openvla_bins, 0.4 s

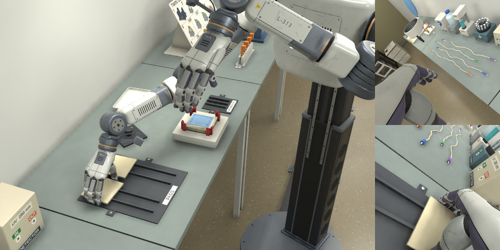R -264 214 1482, 0 83 56, -40 51 -76, 96, tips 15 -12 123, 21 100 125, 4 100 125, -13 100 122, -28 94 108. L 21 -71 1014, 1 81 58, 66 -45 60, 96, tips 15 12 123, 21 -106 124, 4 -106 125, -13 -107 122, -28 -104 102. Base. Camera 1051, -2 -81 -58

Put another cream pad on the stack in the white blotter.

129 109 116 128 128 128 216 128 128 128 128 128 128 128 128 128 128 128 128 128 128 128 128 128 128 128 128 128 255 128 128 128 128 128 128 128 128 128 128 128 128 128 128 128 128 128 128
